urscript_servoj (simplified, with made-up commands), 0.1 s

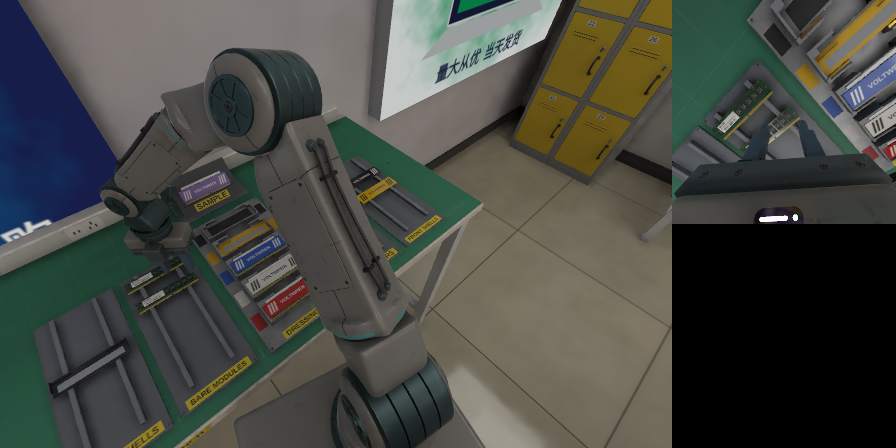R joints -4 38 33 102 -26 48 74, 511 246 64, -1 1 -100, -41 -91 0, 41. Torso joints 521. Base. Camera -7 116 674, 59 -29 -76, -44 -90 0
servoj([-0.0673, 0.6660, 0.5835, 1.7773, -0.4600, 0.8427, 1.2868])
rq_move(160)
set_torso([0.521])
set_base([0.000, 0.000, 0.0000])

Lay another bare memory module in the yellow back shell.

servoj([-0.1977, 0.6566, 0.4802, 1.7607, -0.3941, 0.8262, 1.6958])
set_base([0.000, 0.000, 0.0001])
